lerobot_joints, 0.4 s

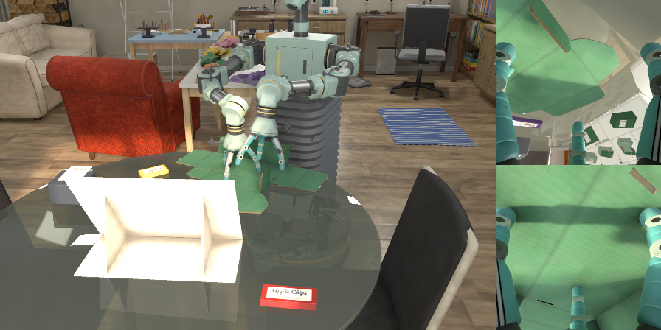R joints 81 9 -91 63 115 -102 -94, 587 -33 15, 0 0 -100, -100 0 0, 142, tips 0 -82 147, 70 41 147, -70 40 147. L joints 88 13 -82 50 107 -99 -26, 700 113 122, 24 -4 -97, 8 100 -2, 142, tips 0 82 147, 71 -41 147, -71 -41 147. Torso joints 263. Base. Camera 2006 712 762, -82 -40 -41, -44 90 -2
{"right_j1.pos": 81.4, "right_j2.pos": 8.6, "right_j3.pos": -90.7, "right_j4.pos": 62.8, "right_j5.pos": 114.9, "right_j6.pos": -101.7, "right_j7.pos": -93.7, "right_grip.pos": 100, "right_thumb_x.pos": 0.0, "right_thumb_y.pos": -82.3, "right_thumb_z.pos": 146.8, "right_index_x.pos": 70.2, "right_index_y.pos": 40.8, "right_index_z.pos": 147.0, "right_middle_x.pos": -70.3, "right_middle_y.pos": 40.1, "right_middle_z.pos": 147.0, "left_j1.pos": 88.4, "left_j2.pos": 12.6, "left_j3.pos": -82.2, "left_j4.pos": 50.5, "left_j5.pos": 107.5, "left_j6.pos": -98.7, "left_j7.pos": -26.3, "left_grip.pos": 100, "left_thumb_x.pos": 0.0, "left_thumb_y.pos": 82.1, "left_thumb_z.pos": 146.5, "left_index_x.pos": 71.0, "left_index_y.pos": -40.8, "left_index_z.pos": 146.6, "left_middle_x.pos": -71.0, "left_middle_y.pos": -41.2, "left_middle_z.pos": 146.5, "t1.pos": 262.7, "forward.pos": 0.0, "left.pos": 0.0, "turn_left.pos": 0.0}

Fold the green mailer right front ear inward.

{"right_j1.pos": 81.6, "right_j2.pos": 8.7, "right_j3.pos": -90.8, "right_j4.pos": 63.3, "right_j5.pos": 114.8, "right_j6.pos": -101.6, "right_j7.pos": -93.1, "right_grip.pos": 93, "right_thumb_x.pos": 0.0, "right_thumb_y.pos": -80.2, "right_thumb_z.pos": 147.7, "right_index_x.pos": 60.6, "right_index_y.pos": 31.8, "right_index_z.pos": 151.0, "right_middle_x.pos": -66.4, "right_middle_y.pos": 37.0, "right_middle_z.pos": 149.0, "left_j1.pos": 88.0, "left_j2.pos": 12.6, "left_j3.pos": -81.1, "left_j4.pos": 52.2, "left_j5.pos": 109.2, "left_j6.pos": -101.1, "left_j7.pos": -33.8, "left_grip.pos": 100, "left_thumb_x.pos": 0.0, "left_thumb_y.pos": 82.2, "left_thumb_z.pos": 146.5, "left_index_x.pos": 70.8, "left_index_y.pos": -40.6, "left_index_z.pos": 146.5, "left_middle_x.pos": -71.3, "left_middle_y.pos": -40.9, "left_middle_z.pos": 146.1, "t1.pos": 262.2, "forward.pos": 0.1, "left.pos": 0.0, "turn_left.pos": 0.0}
